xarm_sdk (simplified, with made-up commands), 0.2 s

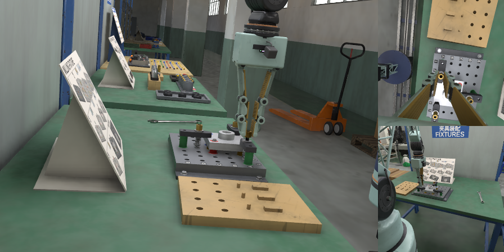R 650 190 111, 0 0 -100, 100 0 0, 16. Camera 944 1317 351, -12 -97 -22, -99 10 10
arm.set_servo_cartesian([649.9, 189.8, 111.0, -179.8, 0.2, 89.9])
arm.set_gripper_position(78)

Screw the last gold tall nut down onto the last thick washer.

arm.set_servo_cartesian([649.9, 189.8, 108.0, -179.9, 0.2, 89.9])
arm.set_gripper_position(56)
